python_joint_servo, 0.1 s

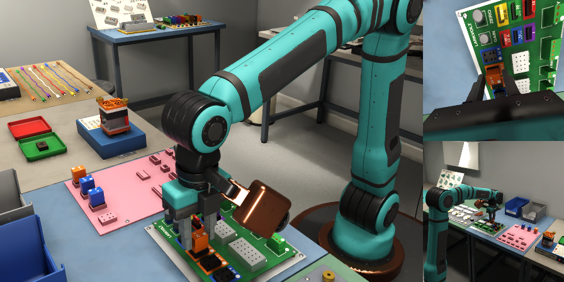R joints -20 7 101 0 72 -85, 673 227 47, 0 0 -100, -97 -26 0, 38. Camera 838 751 512, -30 -84 -45, -94 34 0
arm.servo_j([-0.357, 0.117, 1.768, -0.004, 1.254, -1.478])
arm.gripper.move(0.038)

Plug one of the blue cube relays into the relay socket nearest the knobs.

arm.servo_j([-0.352, 0.111, 1.742, -0.004, 1.286, -1.483])
